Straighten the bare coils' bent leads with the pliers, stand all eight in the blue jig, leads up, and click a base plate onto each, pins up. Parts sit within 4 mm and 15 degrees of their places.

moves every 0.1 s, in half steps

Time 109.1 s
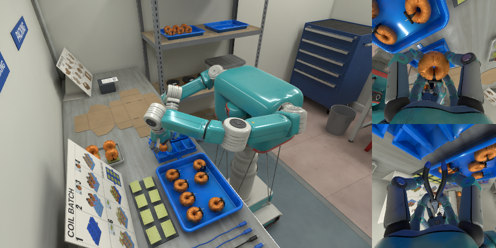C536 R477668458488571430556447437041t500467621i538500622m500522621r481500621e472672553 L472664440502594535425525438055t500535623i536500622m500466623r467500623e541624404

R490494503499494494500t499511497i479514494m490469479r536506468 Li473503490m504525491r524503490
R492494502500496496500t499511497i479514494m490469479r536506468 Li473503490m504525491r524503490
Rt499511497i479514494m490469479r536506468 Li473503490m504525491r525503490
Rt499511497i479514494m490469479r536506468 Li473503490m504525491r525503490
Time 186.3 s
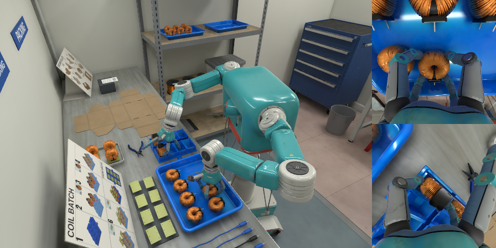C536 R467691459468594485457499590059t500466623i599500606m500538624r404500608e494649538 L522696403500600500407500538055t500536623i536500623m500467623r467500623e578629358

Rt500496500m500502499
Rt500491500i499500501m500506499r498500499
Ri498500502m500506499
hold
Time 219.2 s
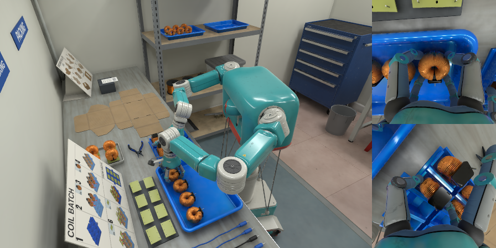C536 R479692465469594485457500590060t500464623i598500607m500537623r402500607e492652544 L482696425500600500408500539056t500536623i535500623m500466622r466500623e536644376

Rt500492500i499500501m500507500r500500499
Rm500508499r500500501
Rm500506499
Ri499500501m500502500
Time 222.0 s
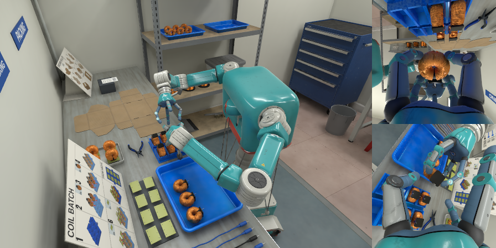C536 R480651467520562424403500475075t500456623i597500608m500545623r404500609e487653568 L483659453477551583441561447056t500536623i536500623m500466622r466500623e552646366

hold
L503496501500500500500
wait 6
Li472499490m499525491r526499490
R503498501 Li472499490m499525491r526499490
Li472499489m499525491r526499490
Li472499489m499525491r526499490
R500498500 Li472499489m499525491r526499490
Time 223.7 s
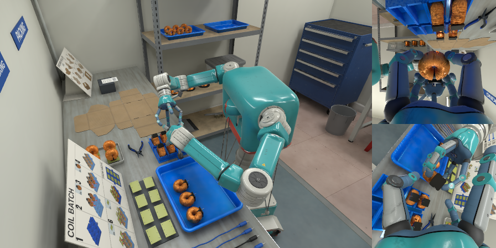C536 R481653463521562424404500473075t500456623i597500608m500545623r404500609e487654565 L483659453477550583441561447056t500536623i536500623m500466622r466500623e552646366

R512534455 Li472499489m499525491r526499490
R511528462 Li472499489m499525491r526499490
R511518474 Li472499489m499525491r526499490
R507508487 Li472499489m499525491r526499490
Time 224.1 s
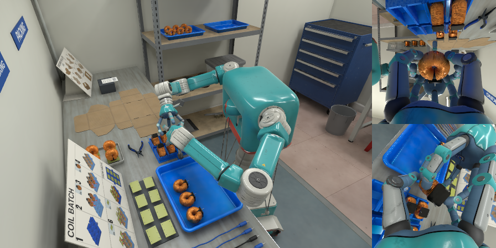C536 R483660455521561424404500473075t500456623i597500608m500545623r404500609e489656560 L483659453477550583441561447056t500536623i536500623m500466622r466500623e552646366

R503502496 Li472499489m499525491r526499490
Li472499489m499525491r526499490
Li472499489m499525491r526499490
Rt500501500m500499500 Li472499489m499525491r526498490
Rt500505500m500495500 Li472498489m499525491r526498490
Li472498489m499525491r526498490
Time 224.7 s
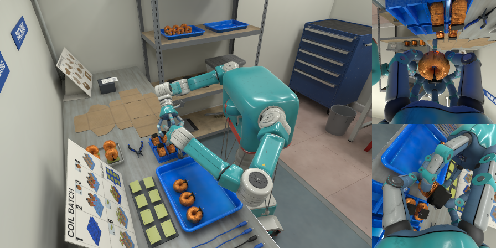C536 R483660455521561424404500473073t500457623i597500608m500544623r404500609e489656559 L483659453477550583441561447056t500536623i536500623m500466622r466500623e552646365

Rt500505500m500495500 Li472498489m499525491r526498490
Rt500505500m500495500 Li472498489m499525491r526498490
Rt500499500m500495500 Li472498489m499525491r526498490
Rt500499500m500495500 Li472498489m499525491r526498490
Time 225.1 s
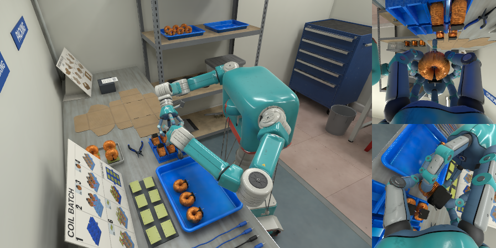C536 R483660455521561424404500473063t500461623i597500608m500538623r404500609e489656559 L483659453477550583441561447056t500536623i535500623m500467622r466500623e552646366

Rm500495500 Li472498489m499525491r526498490
Rm500495500 Li472498489m499525491r526498490
Rm500495500 Li472498489m499525491r526498490
Rm500495500 Li472498489m499525491r526498490
Rt500506499i499500501m500492497 Li472498489m499525491r526498490
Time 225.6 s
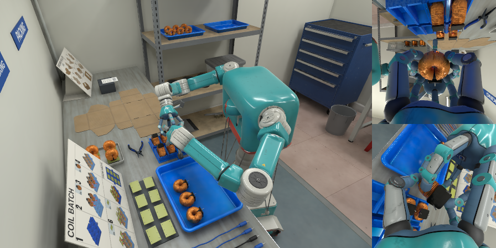C536 R483660455521561424404500473059t500460623i597500608m500532624r404500609e489656559 L483659453477550583441561447056t500536623i536500623m500467622r466500623e552646366

Rt500516497i496500503m500480493r504500504 Li472498489m499525491r526498490
Rt500524493i495500504m500469486r505500504 Li472498489m499525491r526498490
Rt500524492i495500504m500468484r505500504 Li472498489m499525491r526498490
Rt500525492i495500504m500467484r505500504 Li472498489m499525491r526498490
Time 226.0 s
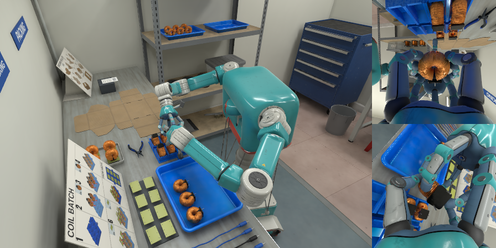C536 R483660455521561424404500473055t500462623i595500610m500531623r409500613e489656559 L483659453477550583441561447056t500536623i535500623m500466622r466500623e552646366

Ri495500504r505500504 Li472498489m499525491r526498490
Rt500524492i495500504r506500504 Li472498489m499525491r526498490
Ri495500504r506500504 Li472498489m499525491r526498490
Ri497500502r503500502 Li472498489m499525491r526498490
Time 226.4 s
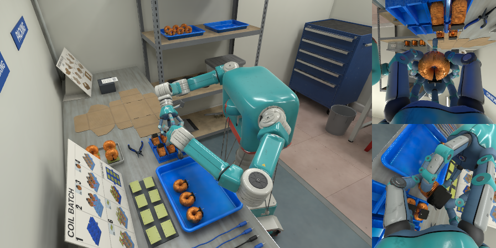C536 R483660455521561424404500473055t500463623i593500611m500531623r415500617e489656559 L483659453477550584441561447056t500536623i535500623m500466622r466500623e552646365

Ri505500495r492500494 Li472498489m499525491r526498490
Rr492500494 Li472498489m499525491r526498490
Rr493500494 Li472498489m499525491r526498490
Rr493500494 Li472498489m499525491r526498490
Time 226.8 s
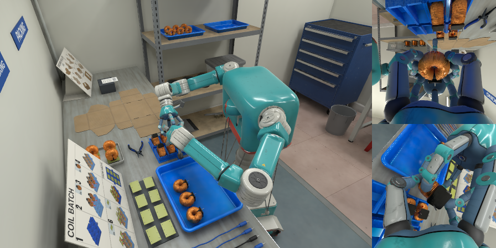C536 R483661455521561424404500473055t500463623i597500607m500531623r408500612e489656559 L483659453477550583441561447056t500536623i535500623m500467622r466500623e552646366

Rr493500494 Li472498489m499525491r526498490
Li472498489m499525491r526498490
R503496501 Li472498489m499525491r526498490
Li472498489m499525491r526498490
Li472498489m499525491r526498490
Li472498489m499525491r526498490
Li472498489m499525491r526498490
Li472498489m499525491r526498490
Lt500482495i473498490m499524492r524498491
Lt500491498i487499497m499512497r512499497
Lt500501500i500500501m500500501r500500501
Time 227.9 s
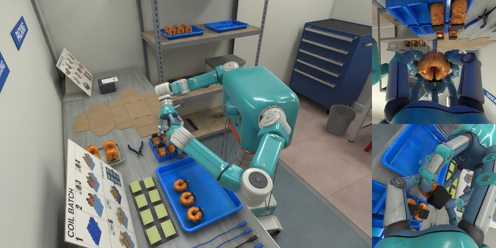C536 R483660455521561424404500473055t500463623i597500607m500531623r402500607e489656559 L483659453477550583441561447056t500536623i536500623m500466623r466500623e552646366

Lt500502500i501500500m500499500r498500500
Lt500503500i502500500m500497500r497500500
Lt500503499i503500499m500497499r497500499
Lt500503500i503500500m500497500r497500500
Lt500501500
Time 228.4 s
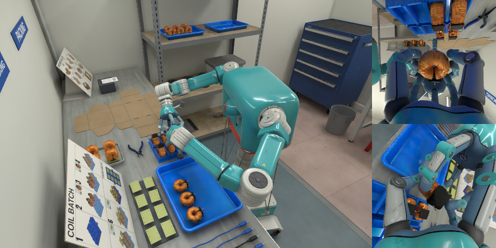C536 R483661455521561424404500473055t500463623i597500607m500531623r402500607e489656559 L483659453477550583441561447066t500541623i541500623m500461623r461500623e552646365

L503498501m500497500r497500500
Lm500497500r497500500
Lt500501500
L507490487
L513476465
R501500511500504500500 L516476446491510505500
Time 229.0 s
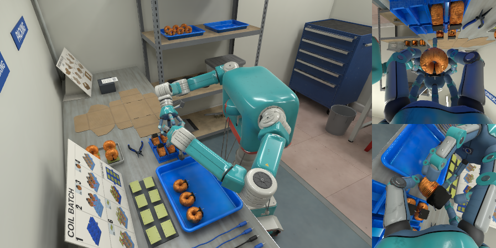C536 R483661455521561424404500473055t500463623i597500607m500531623r402500607e489656559 L484656448477551583441561447068t500541623i541500623m500459623r459500623e555645364

R498506529504510498500e500514525 L515488437481526511500
R495510544510522497500 L511506441471538514500
R497504548515538494500 L508518452468542516500
R501500547518548492500 L509524458466544517500
